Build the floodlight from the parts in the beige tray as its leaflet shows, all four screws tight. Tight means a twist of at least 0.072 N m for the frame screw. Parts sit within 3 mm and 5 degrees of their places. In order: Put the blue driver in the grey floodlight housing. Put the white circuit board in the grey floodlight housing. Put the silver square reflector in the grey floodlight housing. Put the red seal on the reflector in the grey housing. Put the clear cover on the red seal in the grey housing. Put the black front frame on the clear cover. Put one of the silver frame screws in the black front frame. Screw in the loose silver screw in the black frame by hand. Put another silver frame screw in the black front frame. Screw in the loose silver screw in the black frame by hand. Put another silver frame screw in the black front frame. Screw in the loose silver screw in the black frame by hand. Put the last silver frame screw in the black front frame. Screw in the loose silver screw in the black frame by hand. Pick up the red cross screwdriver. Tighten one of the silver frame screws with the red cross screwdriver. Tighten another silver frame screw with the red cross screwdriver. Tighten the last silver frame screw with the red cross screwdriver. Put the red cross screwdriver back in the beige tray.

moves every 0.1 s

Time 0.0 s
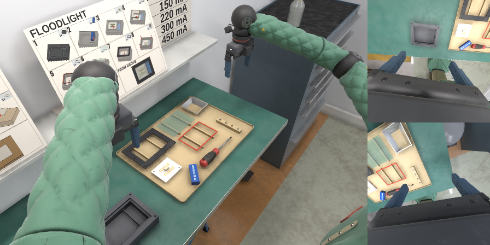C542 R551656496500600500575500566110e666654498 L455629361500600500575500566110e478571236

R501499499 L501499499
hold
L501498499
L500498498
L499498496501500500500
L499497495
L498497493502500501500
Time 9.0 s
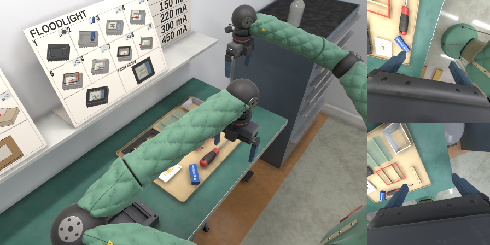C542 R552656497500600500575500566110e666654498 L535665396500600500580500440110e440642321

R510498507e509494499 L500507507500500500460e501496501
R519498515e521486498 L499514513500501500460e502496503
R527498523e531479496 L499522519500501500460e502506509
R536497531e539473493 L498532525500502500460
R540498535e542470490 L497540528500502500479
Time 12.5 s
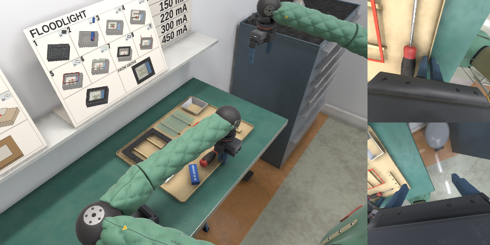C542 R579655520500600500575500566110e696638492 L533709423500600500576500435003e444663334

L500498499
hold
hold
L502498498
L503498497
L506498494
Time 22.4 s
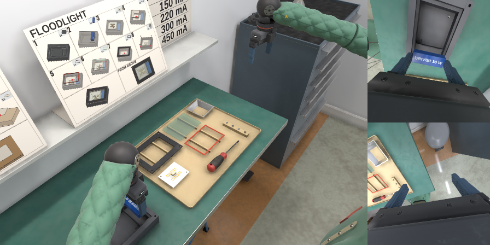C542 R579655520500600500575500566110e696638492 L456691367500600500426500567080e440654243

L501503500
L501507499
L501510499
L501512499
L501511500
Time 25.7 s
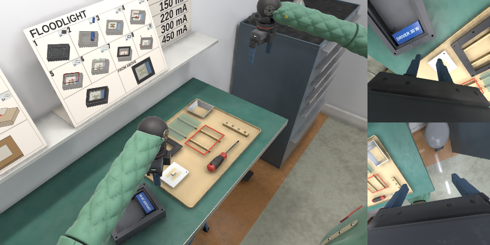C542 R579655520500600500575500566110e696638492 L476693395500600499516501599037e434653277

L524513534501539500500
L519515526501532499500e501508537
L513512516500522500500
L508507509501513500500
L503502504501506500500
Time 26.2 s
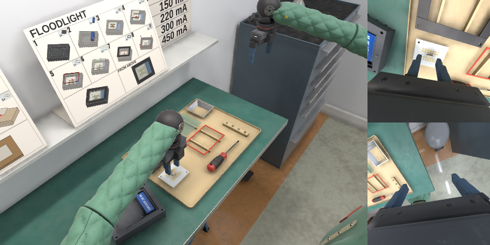C542 R579655520500600500575500566110e696638492 L486700408500600500564500577037e434656293

L501500500
L500499499500500500500
hold
L500500498
L500502498
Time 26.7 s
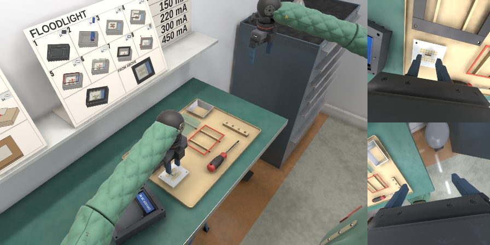C542 R579655520500600500575500566110e696638492 L486701408500600500565500576037e434656294

L501506498
L501509497500501500500
L501512497
L500510498
L500507499
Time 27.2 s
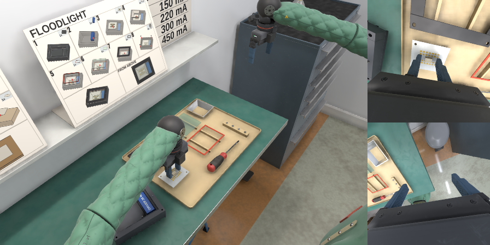C542 R579655520500600500575500566110e696638492 L486706408500600500566501575037e434659293

hold
L501500499
hold
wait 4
L499499498
hold
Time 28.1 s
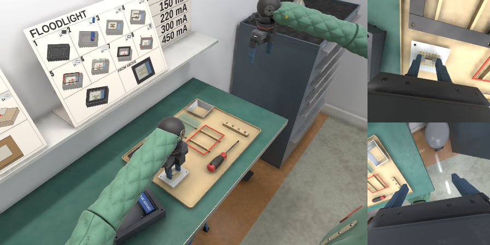C542 R579655520500600500575500566110e696638492 L486707408500600500566500575037e434659293

hold
hold
L500498499500500500476
hold
hold
hold
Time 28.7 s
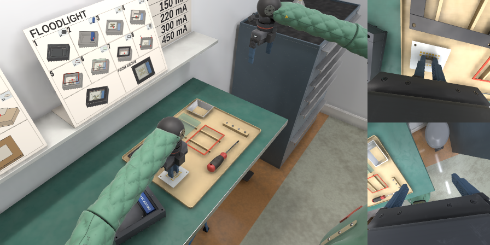C542 R579655520500600500575500566110e696638492 L486707408500600500566501575017e434659293

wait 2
L500496498501500500494
L500490498
L500486499
L501485499
L500488499
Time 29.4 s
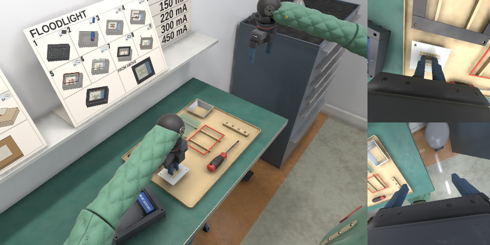C542 R579655520500600500575500566110e696638492 L486703408500600500566500575017e434658293

hold
L500498499
hold
hold
L497494495
L493490489e500494492
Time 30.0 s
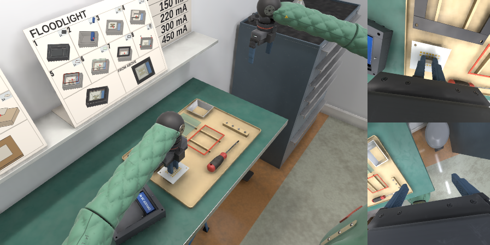C542 R579655520500600500575500566110e696638492 L485701407500600500566500575017e434657292

L486484480500501500500
L479480471
L470482460
L464487451
L461493446499501499500e507502441
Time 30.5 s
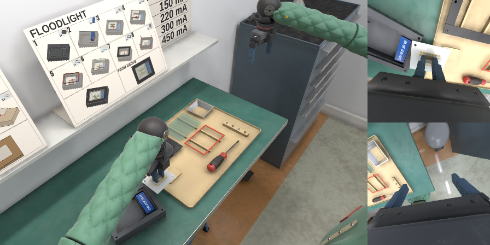C542 R579655520500600500575500566110e696638492 L472693390500600501566500575017e435654270

Re494500502 L460498446e510503440
L459500446e512506442
Re495499502 L462500449e515504448
L466504454500500501500
L474505464500501501500
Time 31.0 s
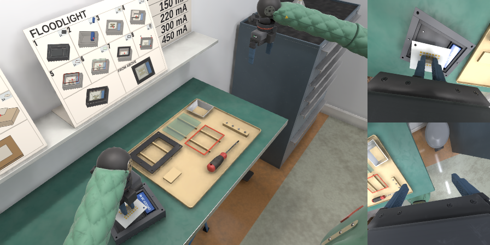C542 R579656520500600500575500566110e697638492 L451694362500600500567499574017e442656237

L482503476
L490503485
L496501493
hold
hold
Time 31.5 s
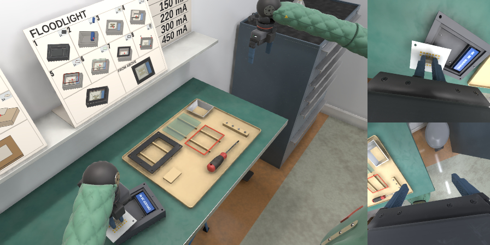C542 R579655520500600500575500566110e696638492 L445695354500600500568500574017e445657229

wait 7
L501498500
L502498501
hold
hold
hold
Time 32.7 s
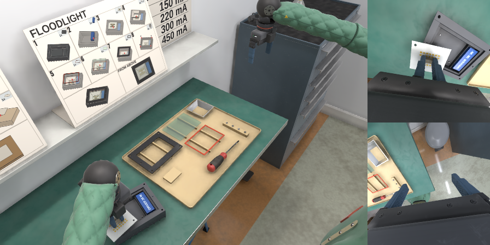C542 R579655520500600500575500566110e696638492 L445695355500600500568500574017e445657230

L500498503500503500500
L499498508500507500500
L498499514500511500500
L497499517500515500500
L497498515500513500500
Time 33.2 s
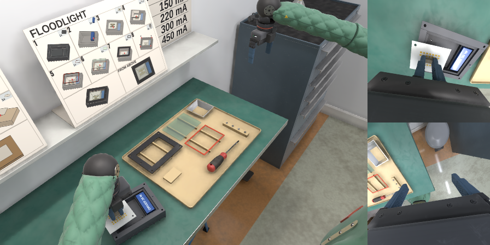C542 R579655520500600500575500566110e696638492 L444695361500600500580500560017e443657235

L498498510500508500500
L500498504501504501500
hold
L501498499500500500500
hold
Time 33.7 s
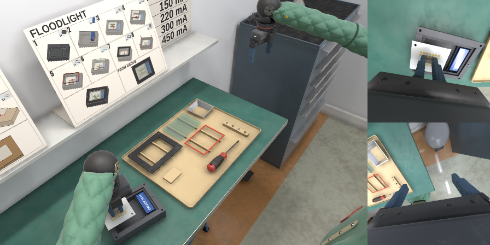C542 R579655520500600500575500566110e696638492 L443695363500600500583500555017e442658238

hold
hold
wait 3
L503499501
Re493501502 L506499503e497497509
L511498506
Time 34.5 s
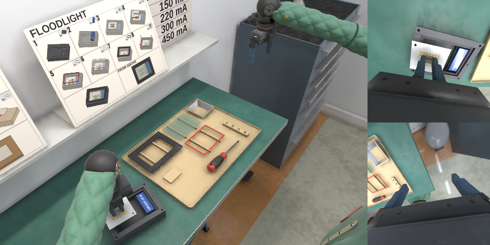C542 R579655520500600500575500566110e696638492 L444696364500600500583500555017e441657239

L514497509
L512499507500501500500
L508499504
hold
L502498500
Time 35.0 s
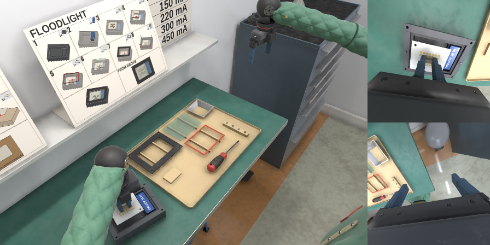C542 R579655520500600500575500566110e696638492 L449695367500600500584500555017e440657242

hold
hold
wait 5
L501503499
L501507499
L500510499
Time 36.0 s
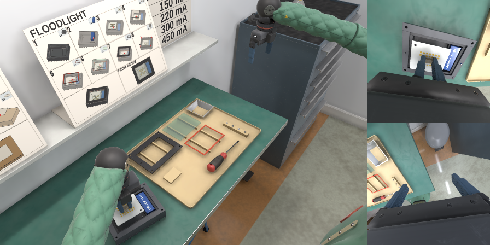C542 R579655520500600500575500566110e696638492 L449697367500600500584500555017e440657242

L500510499
L501510499
L501510499
L501510500
L501509500
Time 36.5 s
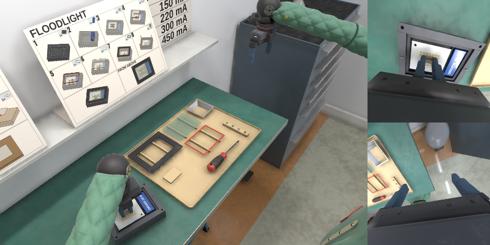C542 R579655520500600500575500566110e696638492 L449704367500600500584500555017e440659241

L501509499
L501507499
L501503499
hold
hold
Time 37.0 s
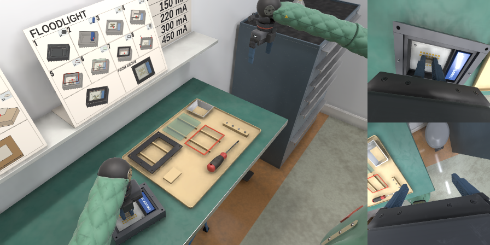C542 R579655520500600500575500566110e696638492 L449707367500600500584500555017e441660241

L500499500500499500515
L500499500500499500509
hold
L501499499
L501496499
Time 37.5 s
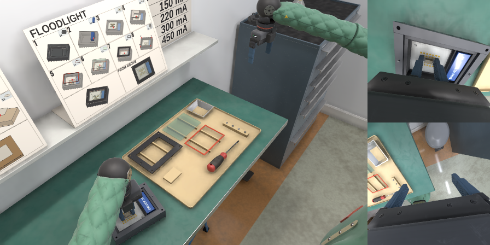C542 R579655520500600500575500566110e696638492 L449707367500600500583500555026e441660241

L501490499
L502481502
L504472506e496491514
L509470518500499500540e492490526
L518475536500498500540e488490546
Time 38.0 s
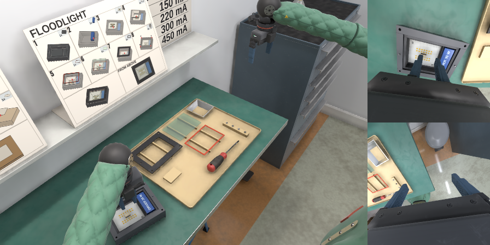C542 R579655520500600500575500566110e696638492 L452695373500600500583500556041e439657246

Re495501501 L524484549500497500540e485494559
L527490555500496500540e487498565
L527495555500496500535e491495567
L529500554500496500500
L528498555501496500500
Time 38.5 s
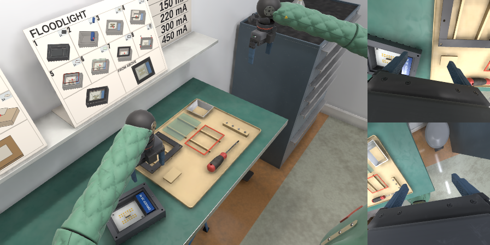C542 R579655520500600500575500566110e696638492 L467693403500600499578500562101e434654279

L528497556501496500500
L527499554501496500500e505497566
L528499556501496501500
L528498556501496501500
L528499555501496500500
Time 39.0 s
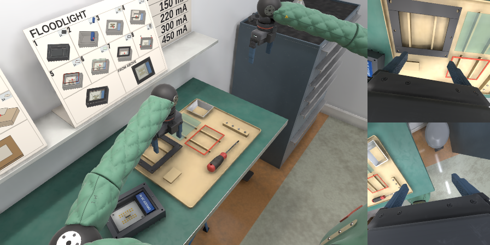C542 R579655520500600500575500566110e697638492 L483692434500600499573501568101e437652313

L526499555501496500500e517499561
L526499555501496500500e521499563
L526498554501497500500e523500559
L527499555501497500500e527500560
L526499554501496500500
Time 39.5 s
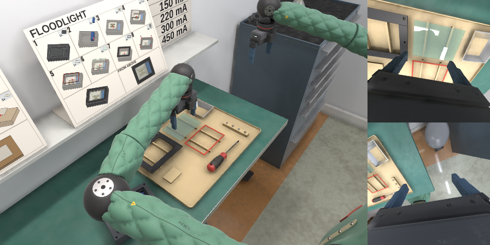C542 R579655520500600500575500566110e697638492 L498692465500600499568500573101e449650345

L526499553501496500500
L526501554501496500500
L525505552501496501500e538503553
L522511546501497501500e537505548
L517514535501497500500e531509538
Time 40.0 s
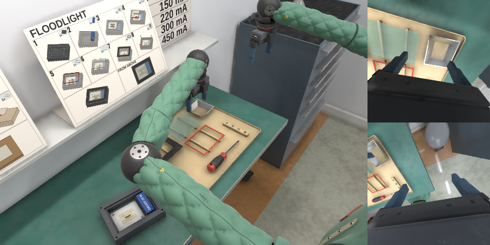C542 R579656521500600500575500566110e696638492 L512696493500600499563501578101e468650372

L511514524
L506510514501499500500
L502505506
L500501502
hold
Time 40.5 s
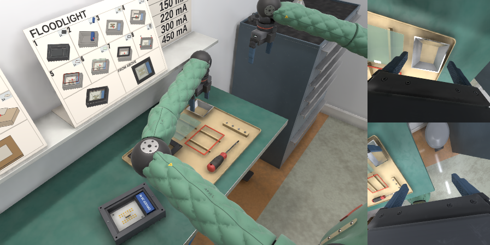C542 R579655520500600500575500566110e696637492 L515701499500600500561500579101e474652379

hold
L500498498
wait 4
L499498498
hold
L499498498
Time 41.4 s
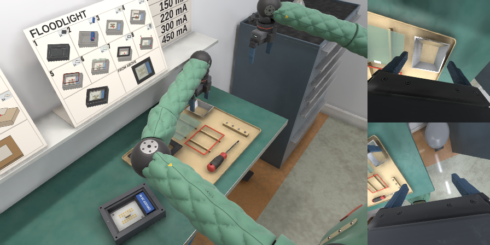C542 R579655520500600500575500566110e696637492 L514701499500600500561500579101e473653379

hold
hold
L501501498
L502504498
L502508498500499500500
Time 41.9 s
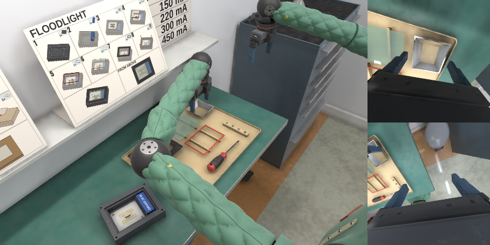C542 R579655520500600500575500566110e696638492 L515702499500600500561500579101e473653379

L502509498
L501508498
L500505498
L500502498
hold
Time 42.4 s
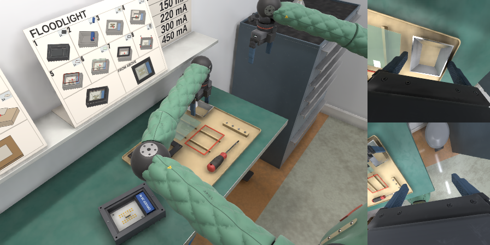C542 R579655520500600500575500566110e696637492 L515706499500600500561500579101e473656379

hold
hold
L499498499500500500484
hold
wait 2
L501495499
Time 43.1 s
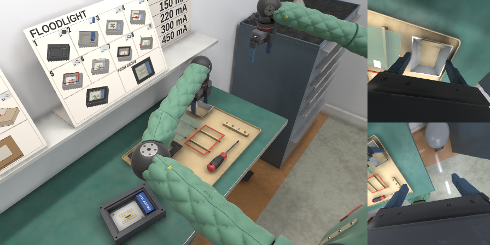C542 R579655520500600500575500566110e696637492 L515706499500600500561500579088e473656379

L501490498
L500486498
L500485499
L500488499
hold
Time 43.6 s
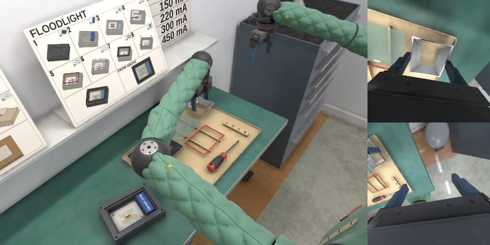C542 R579655520500600500575500566110e696637492 L515700499500600500561500579088e473653379

hold
L500498499
hold
hold
L498494494500499500500
L495489489500497500500e498496498
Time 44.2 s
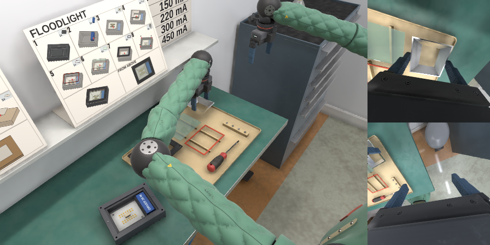C542 R579655520500600500575500566110e696637492 L515700498500600499560500580088e473653378

L491483481501494500500
L487477472501491500500
L481479459500488500500
L476483449499486500500e471496461
L473490444500485500500e469498455
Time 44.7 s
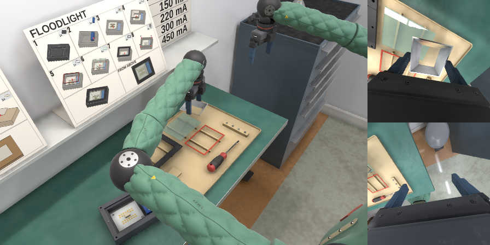C542 R579655520500600500575500566110e696637492 L506690480500600500544500590088e460648362

L473495442500485499500e470504453
L472498441499485499500e471507449
L472499441499485500500e475505450
L472499441499484500500e477507448
L472499441499485499500e480505447
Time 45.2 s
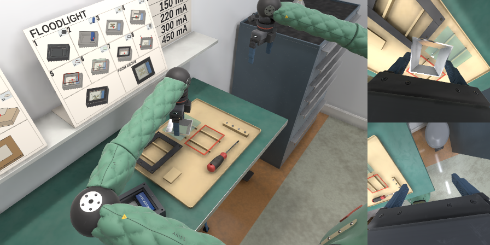C542 R579655520500600500575500566110e697638492 L490690449500600500517500599088e443649332

L471499440500485499500
L471499440500485500500
L472498440499485500500
L472499441499485500500e491505442
L471499440499484500500e494504440
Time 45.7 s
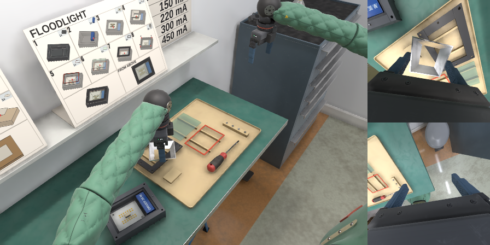C542 R579655520500600500575500566110e697638492 L474690417500600501488499599088e435650298

L471499440499484499500e497505439
L473499442500485499500e501504442
L472499441500485500500
L472500441499485500500
L473502444499486500500
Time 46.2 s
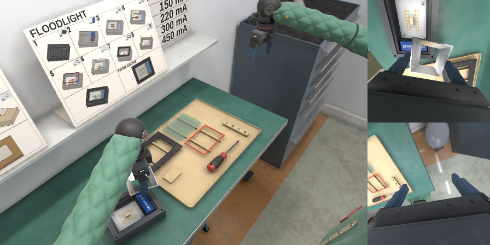C542 R579655520500600500575500566110e697638492 L458690385500600500460500591088e436652262

L478504453500488500500
L482505461500490500500
L488504474499493500500e506502478
L493502484499496500500e503500490
L497500493e501499498
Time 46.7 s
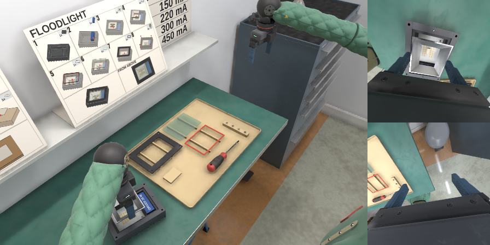C542 R579655520500600500575500566110e697637492 L449692367500600500445500584088e440654242

L500500498500499500500e499501503
hold
hold
hold
hold
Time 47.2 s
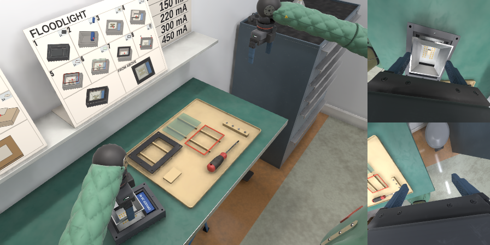C542 R579655520500600500575500566110e696638492 L449693366500600500444500583088e441654241

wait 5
L501499500
L502499501
hold
hold
hold
L501501499
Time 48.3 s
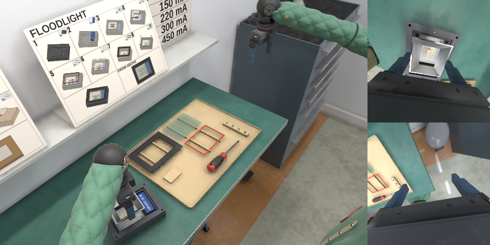C542 R579655520500600500575500566110e696638492 L449693367500600500444500583088e440654242

L501505500
L501508500
L501508500
L501508499
L501508499
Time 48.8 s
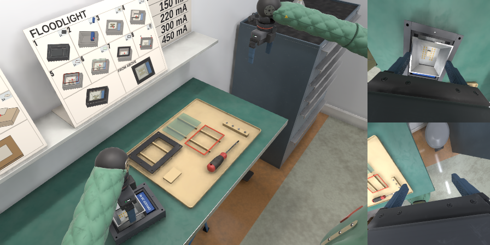C542 R579655520500600500575500566110e696638492 L450697367500600500444500583088e441656242

L501508499
L501506500
hold
hold
L501499499
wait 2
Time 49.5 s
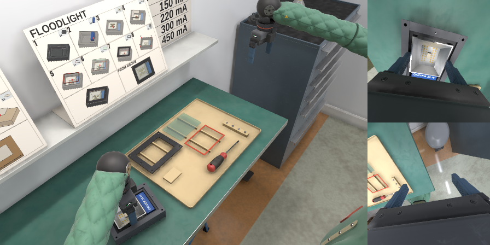C542 R579655520500600500575500566110e696638492 L450701367500600500444500583088e441657241

hold
L500498500500500500506
hold
hold
hold
hold
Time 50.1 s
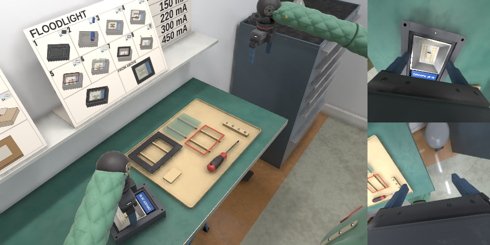C542 R579655520500600500575500566110e696638492 L449701367500600500444500583094e441657241

L501499499
L502496500500501501500
L502490501
L507485507500507500465
L515483517500518500500
L522485527500528500500e490493537
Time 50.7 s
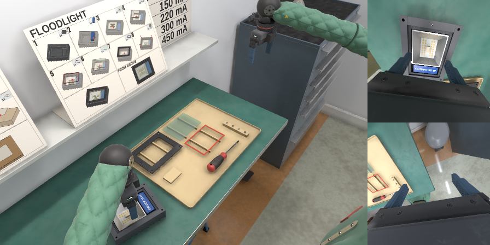C542 R579655520500600500575500566110e696638492 L453696371500600500456500590074e439656246

L528488536500536500500e489492547
L533492540500540500500
L536495544500543500500
L538497546500544500500
L538499547500545500500e495501565
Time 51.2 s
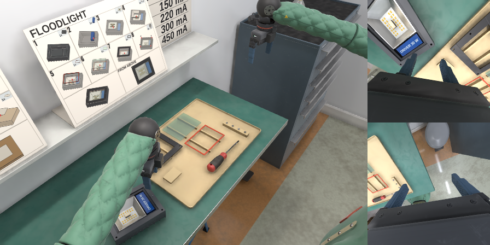C542 R579655520500600500575500566110e696638492 L471692393500600500531501595059e434653274

L537499546500544500500e498499562
L538499546501545499500e502500564
L538499546501545499500e505504564
L538499546501545500500e508503564
L536499545500544500500e511504563
